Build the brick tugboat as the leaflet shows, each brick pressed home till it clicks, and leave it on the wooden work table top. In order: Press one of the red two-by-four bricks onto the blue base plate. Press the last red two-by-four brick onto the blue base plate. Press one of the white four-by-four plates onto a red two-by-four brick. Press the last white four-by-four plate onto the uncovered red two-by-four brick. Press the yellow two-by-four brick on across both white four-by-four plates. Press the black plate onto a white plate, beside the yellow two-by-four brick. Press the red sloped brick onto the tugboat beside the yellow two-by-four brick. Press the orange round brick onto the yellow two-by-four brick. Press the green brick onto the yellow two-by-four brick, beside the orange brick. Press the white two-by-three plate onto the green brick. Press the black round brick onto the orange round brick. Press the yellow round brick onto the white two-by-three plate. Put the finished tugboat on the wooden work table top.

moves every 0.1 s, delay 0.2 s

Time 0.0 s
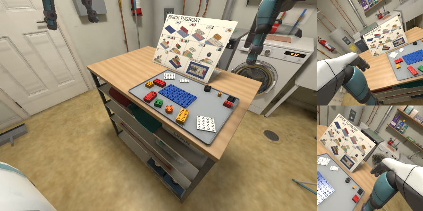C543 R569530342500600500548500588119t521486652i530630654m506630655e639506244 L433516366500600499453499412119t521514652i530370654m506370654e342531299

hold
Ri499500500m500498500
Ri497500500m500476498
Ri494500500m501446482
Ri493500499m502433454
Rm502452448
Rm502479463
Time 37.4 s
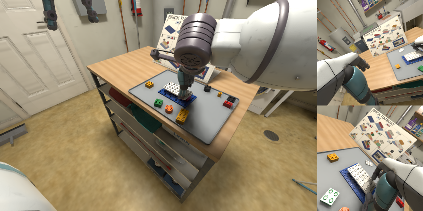C543 R527575350502600501526498597024t524528634i525589636m509554592e622516269 L433516366501600499453500412119t521514652i530370654m506370654e342531299

R497501479500469501500i501495500e525511473
R497500479500469501500t500504500i500496500e523511474
R497500479499469501500t500496500i500498499m500500499e520510476
R497500479499469501500t500496500i500499500m499500500e516509479
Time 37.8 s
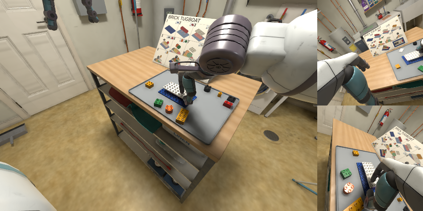C543 R525574341502600502479499598012t524535633i526581635m509554593e632520258 L433516366501600499453500412119t521514652i530370654m506370654e342531299

R496501479499468501500t500499500i500499500m500500501
R496502479498468501500t500503500m500500501
R497506483498469501500t500504500
R498512487499470501500t500501500i500498500
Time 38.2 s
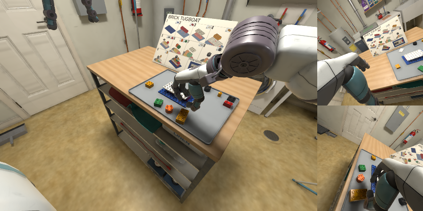C543 R524574332501600501437500578013t524534633i526580635m508554593e638524251 L433516366501600499453500412119t521514652i530370654m506370654e342531299

R499516493499474501500t501503499i501496499m500500497e502521500
R500516498499480501500t500502500i500500501m500500499e498517504
R499510500499489501500t500502499i500499499
Rt500500501i500502500m500500502
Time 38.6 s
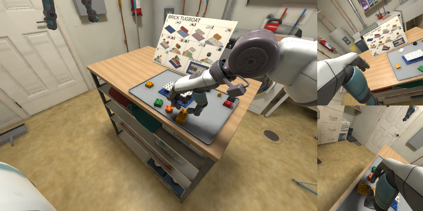C543 R524580328500600501413500549008t524537633i527577635m509554591e639532251 L433516366500600499453500412119t521514652i530370654m506370654e342531299

Ri500501500m500500501
hold
hold
R501503499
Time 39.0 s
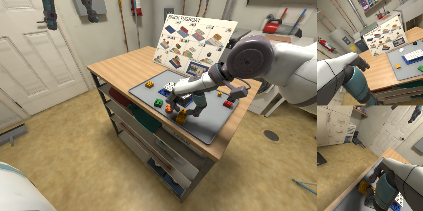C543 R523581328500600500411499546009t524537634i526579635m509554593e639533251 L433516366500600499453500412119t521514652i530370654m506370654e342531299

R501506499
R501506499
R501505500
R500505500
R500504500
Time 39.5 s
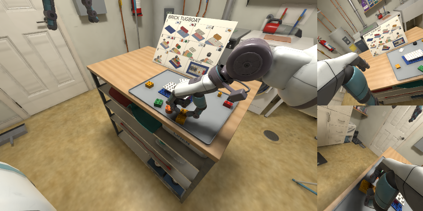C543 R524583328500600500411499546009t524537634i526579635m509554593e639535251 L433516366500600499453499412119t521514652i530370654m506370654e342531299

R500502500
hold
hold
Rt500504499i500497500
Rt500505500i500495501
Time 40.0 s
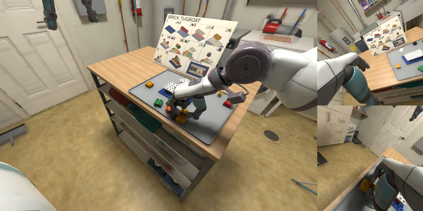C543 R524584328500600500411499546009t524537634i526579635m509554593e639535251 L433516366500600499453500412119t521514652i530370654m506370654e342531299

Rt500505500
Rt500499500i500499500
Rt501502498i501497498m500500499
Rt501505497i501494497m500500496
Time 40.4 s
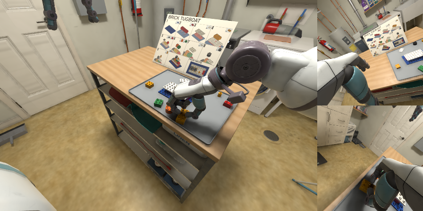C543 R524584328499600500411499546006t524539634i526577636m509554593e639535251 L433516366500600499453500412119t521514652i530370654m506370654e342531299

R500502500500499499500t501508496i502492496
Rm500500496
R501497499500501500500m500500496
R501490499500504500500m500500496
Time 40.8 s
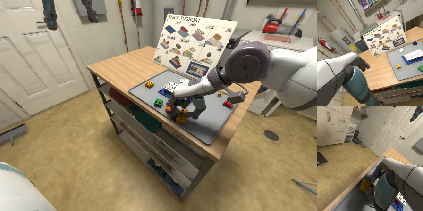C543 R524584328500600500411500546006t525539633i527577635m509554589e639535251 L433516366500600499453500412119t521514652i530370654m506370654e342531299

R500482502500512500500m500500496
R499478505500522500500m500500496e500474498
R499480509500529500500e499470499
R499483514500532500500m500500496
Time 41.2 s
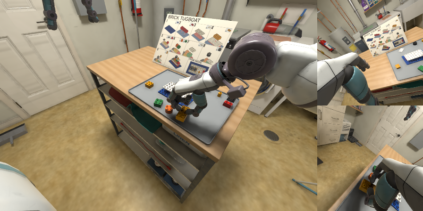C543 R524578329500600500421500561006t524539633i527577635m509554584e639529250 L433516366500600499453499412119t521514652i530370654m506370654e342531299

R499487519500532500500
R499492523500532500500
R499495524501532499500m500501498e481482522
R499497524501532499500e479484524
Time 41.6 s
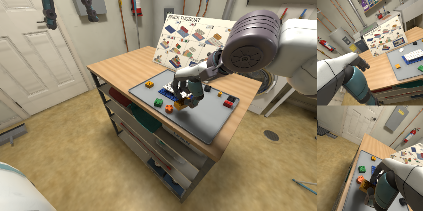C543 R523572335499600499453500588006t524539633i527577635m509554580e637521252 L433516366500600499453499412119t521514652i530370654m506370654e342530299

R499498524501532499500e475486527
R499501524500532499500e472486529
R499502525500532499500
R499501525501532499500
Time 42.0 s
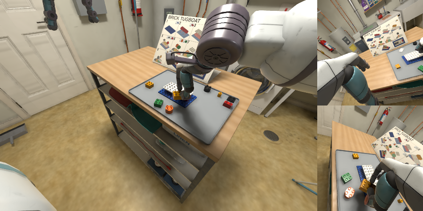C543 R523571345499600500499500600006t524539633i527577635m509555578e628515263 L433516366500600499453499412119t521514652i530370654m506370654e342531299

R499501525500533499500e465490530
R499502524500533499500
R499503522500529498500
R499506518500523498500
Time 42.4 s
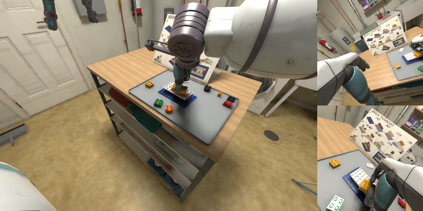C543 R523572357498600500551501586006t524539633i527577635m509555578e611510278 L433516366500600499453499412119t521514652i530370654m506370654e342531299

R500506512500515499500
hold
R500501500500501499500
hold
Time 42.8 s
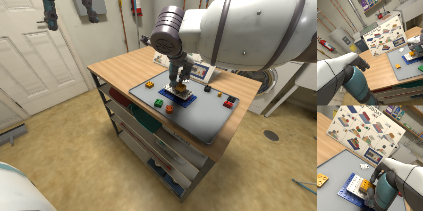C543 R523574363499600500570500572006t524539633i527577635m509555578e603512284 L433517366500600499453499412119t521514652i530370654m506370654e342531298

hold
R499501501
R498502502
R498503501
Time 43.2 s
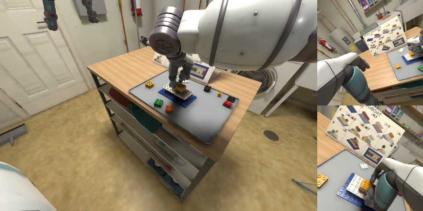C543 R522574363500600500570500572006t524539633i527577635m509555578e602512284 L433516366500600499453500412119t521514652i530370654m506370654e342531299

R499503500
R501503500
R502503501
R502503501
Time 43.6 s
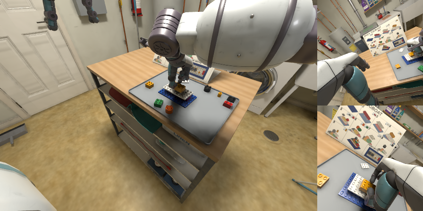C543 R522575363500600500570500572006t524539633i527577635m509555578e602512285 L433516366500600499453499412119t521514652i530370654m506370654e342531299

Re499497500
R501502500
R500503500
R500506500
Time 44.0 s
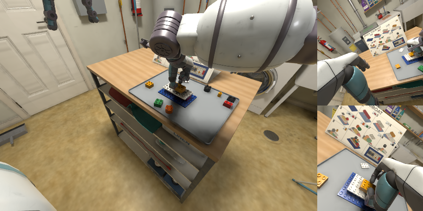C543 R523575363500600500570500572006t524539633i527577635m509555578e602511284 L433516366500600499453499412119t521514652i530370654m506370654e342531299

R500509500499501500500
R500512500
R500515500
R500516500
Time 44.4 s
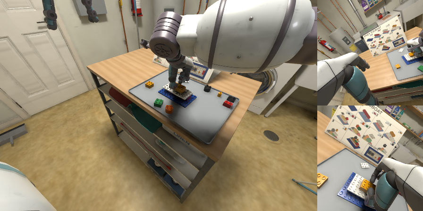C543 R523576364500600500570500571007t524539633i527577634m509555578e602512285 L433516366500600499453500412119t521514652i530370654m506370654e342531299

R500518500
R500518500
hold
hold
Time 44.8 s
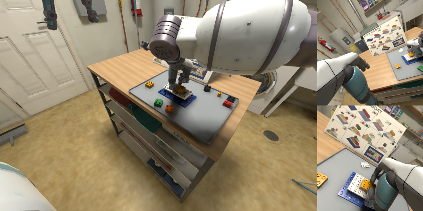C543 R523577364500600501570499571007t524538631i527577633m509555578e602514286 L433516366500600499453500412119t521514652i530370654m506370654e342531299

R500508500t500505500i500495500
R500500501t500501500i500499500e499497500
R500499500t500499500i500501500e500495499
R500498500500499500500t500499499
R501491499500498500500t500498500i500502500
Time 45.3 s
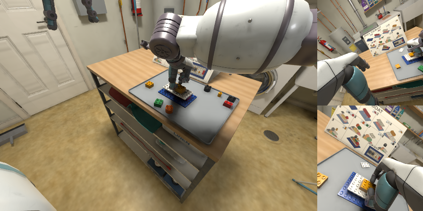C543 R523576363500600500570500571007t524538632i527577633m509555578e602512284 L433516366500600499453499412119t521514652i530370654m506370654e342531298

R506484499500495500500t500497500i499503500m500499503
R519485497500487500500t500497501i499503501m500499507
R533490496500478500500t500501501i499501502m500499514e543497466
R544495494500472501500t501500501i500501501
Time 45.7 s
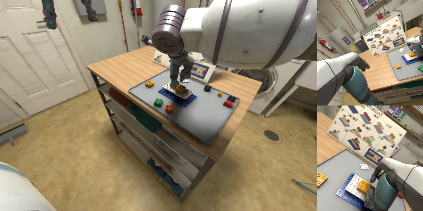C543 R526571363501600500563500578011t524536632i526580633m509554581e607510281 L433516366501600499453500412119t521514652i530370654m506370654e342531298

R548498493500469501500t501503500i500498500m500500505
R549501493500468501500t500501501i500498501m500501502e552516447
R549500494500468501500t500502500i500498500m500501500e546517447
R549500494500468501500t500499501i500500501m500500501e539519450
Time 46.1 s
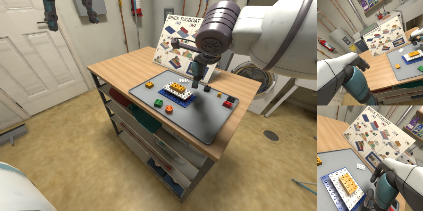C543 R545571360501600500523500597009t524537633i526580635m509554592e629514261 L433517366501600499453500412119t521514652i530370654m506370654e342532299

R549500494500468501500t500499500e532518454
R547499494500470501500e525515460
R546501494500471501500
R543506495500471501500t500501500
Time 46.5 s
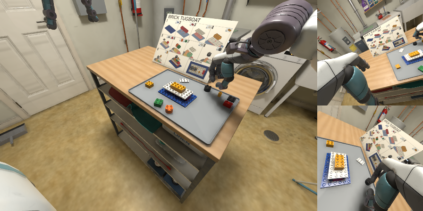C543 R566570358501600500477500597009t524537633i526579636m509554593e643521242 L433516366501600499453500412119t521514652i530370654m506370654e342531299

R541511496500471501500
R530519497499473501500
R516527498499476501500e500523502
R505528500500482500500
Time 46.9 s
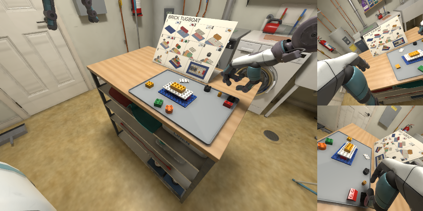C543 R582575356500600500439500579009t524537633i526579636m509554593e647531235 L433516366501600499453500412119t521514652i530370654m506370654e342531299

R501523501500488499500
R499514500499493500500
hold
hold
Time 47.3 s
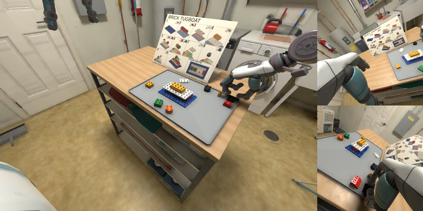C543 R584585355500600500424500565009t524538633i526579636m509554593e646538237 L433516366500600499453499412119t521514652i530370654m506370654e342531299

hold
hold
R501502499
R503505498500499500500
R502506498
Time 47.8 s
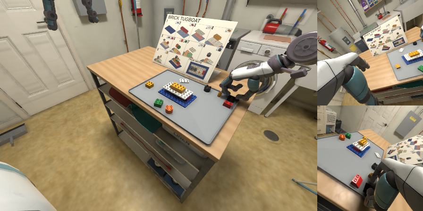C543 R584585355500600500424500565009t524538633i526579636m509554593e646538237 L433516366500600499453500412119t521514652i530370654m506370654e342531299

R501506499
R500505500
R500504500
hold
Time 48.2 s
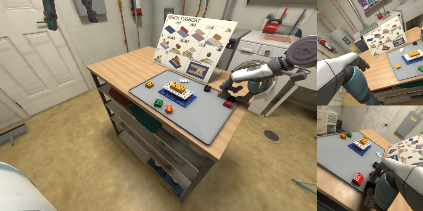C543 R584587355500600500423500564009t524538633i526580636m509554593e647540236 L433516366500600499453500412119t521514652i530370654m506370654e342531299

hold
Ri500499500
Rt500504500i500495500
hold
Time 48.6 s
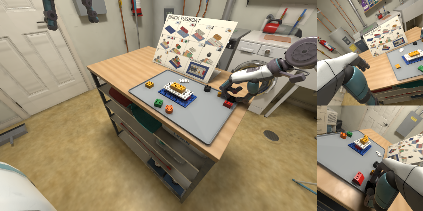C543 R584588355500600500423500564008t524538633i526579635m509554593e647540236 L433516366500600499453500412119t521514652i530370654m506370654e342531299

Rt500504500i500501500
Rt500499499i500499499
Rt500502498i501495498m500500498
Rt501505497i502492497m500499496
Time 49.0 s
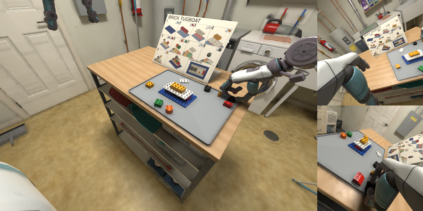C543 R584588355500600500423500564005t524540634i526578635m509554593e647540236 L433516366500600499453500412119t521514652i530370654m506370654e342531299

Rt501507497i502492497
R500500500t501508497i501492497m500500496
R500495500m500500496
R500487500500502499500m500500496
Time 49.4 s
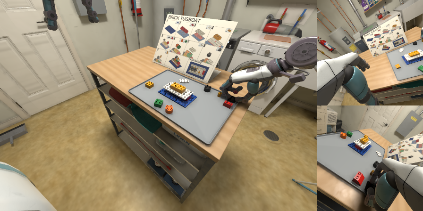C543 R584588355500600500423500564005t524539633i527577635m509553589e647540236 L433516366500600499453499412119t521514652i530370654m506370654e342531299

R498477500500508500500m500500496e502483496
R494470501500516500500
R484467504501523500500m500500496
R470470506500527500500
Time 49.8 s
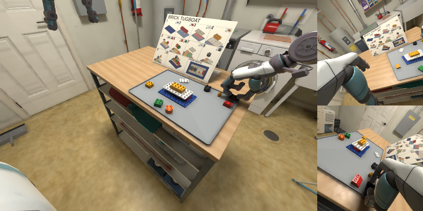C543 R584581355500600500429500570005t524539633i526577635m509554584e647534235 L433516366500600499453499412119t521514652i530370654m506370654e342531299

R459480509500528500500e490468516
R453492511500529499500m500501498
R450498512501529499500
R450500512501529500500
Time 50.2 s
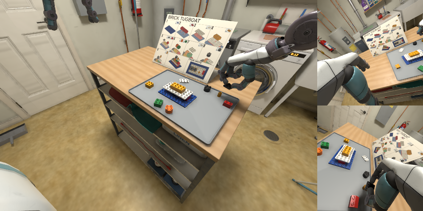C543 R570570358500600499462501593005t524539633i526577635m509554581e643521241 L433516366500600499453499412119t521514652i530370654m506370654e342531299

R450500512501529500500m500501499e468481544
R450501512500530499500e461478548
R449500512500530499500e455480550
R449501511500529499500e449485551
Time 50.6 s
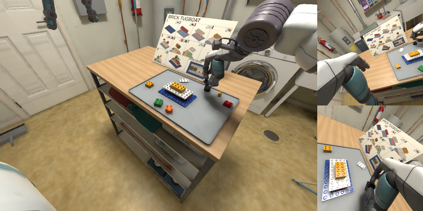C543 R551569362499600500499500600006t524539633i526577635m509555579e634515254 L433516366500600499453499412119t521514652i530370654m506370654e342530299

R452501511500528499500e446487548
R455501511500526499500e446490543
R461502509500523499500e450494536
R467503507500519499500e456497529
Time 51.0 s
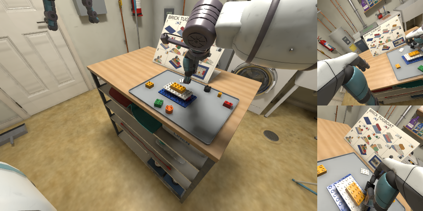C543 R528570368499600500546500589006t524539633i526577635m509555579e608508279 L433516366500600499453499412119t521514652i530370654m506370654e342531299

R476503505500514499500e466499521
R484504504500509499500e476500514
R492505502
R497503500500501500500
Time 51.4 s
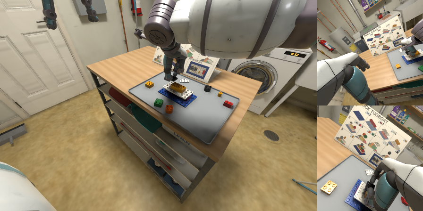C543 R516570370500600500566500575006t524539633i526577635m509555579e595506287 L433516366500600499453499412119t521514652i530370654m506370654e342530298

hold
hold
R499505501
R498510503
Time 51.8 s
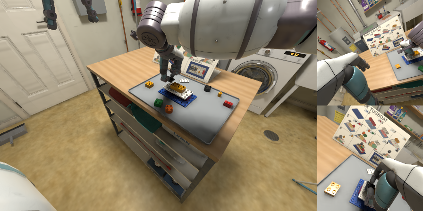C543 R514571371500600500569500572006t524539633i526577635m509555579e592507289 L433516366500600499453499412119t521514652i530370654m506370654e342531298

R499513502
R500512501499500501500
R500509500
R501504500
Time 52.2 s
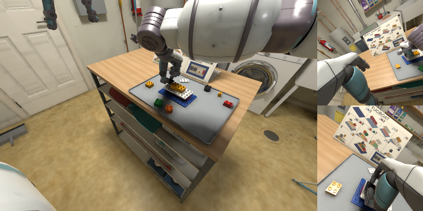C543 R513576371500600500569500573006t524539633i526577635m509555579e592510290 L433516366500600499453499412119t521514652i530370654m506370654e342531298

R501502500
R501502500
R501503500
R502503501
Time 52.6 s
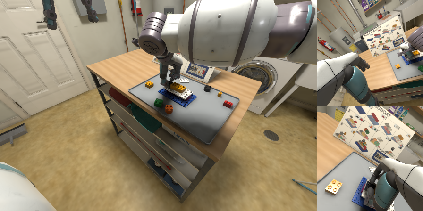C543 R514577372499600499569501572006t524539633i526577635m509555579e592511290 L433516366500600499453500412119t521514652i530370654m506370654e342531299

R501503501
R501503500
R501506500
R500510500500500500500
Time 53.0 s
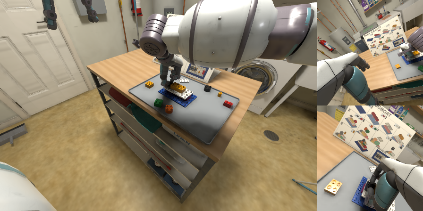C543 R514578372499600499569501573006t524539633i526577635m509555579e593512290 L433516366500600499453500412119t521514652i530370654m506370654e342531299

R500511500e499502501
R500513500
hold
hold
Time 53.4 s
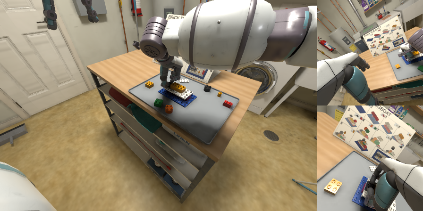C543 R514580372499600500569500572007t524538633i527576634m509555579e593512291 L433516366500600499453500412119t521514652i530370654m506370654e342531299

hold
hold
R500505501t501507498i501494499
R500500501t500502500i500498500
R500499500t500500499i500501500
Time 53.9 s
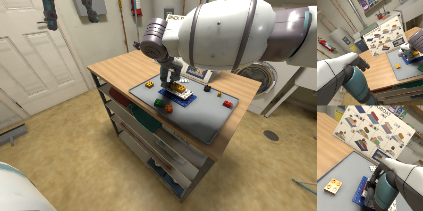C543 R514580372499600501569500572007t524538633i527576634m509555579e593512291 L433516366500600499453500412119t521514652i530370654m506370654e342531299

R500498500t500499499
R500491500500498500500
R502484499500496500500t500498500i500502500
R512480494500488500500i499503500m500499505e520487485
